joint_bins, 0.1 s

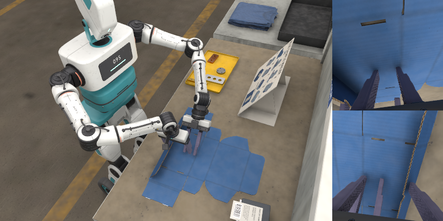R joints 83 26 -91 83 92 -73 -46, 510 -53 68, 0 24 -97, -98 -20 -5, 100. L joints 74 27 -96 78 102 -40 -37, 546 -12 20, 14 -62 -78, 97 22 0, 40. Torso joints 360. Base. Camera 1008 -686 1187, -45 52 -73, 80 60 -7

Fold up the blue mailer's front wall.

125 124 128 118 128 130 122 199 128 128 128 127 128 128 127 80 128 128 128 128
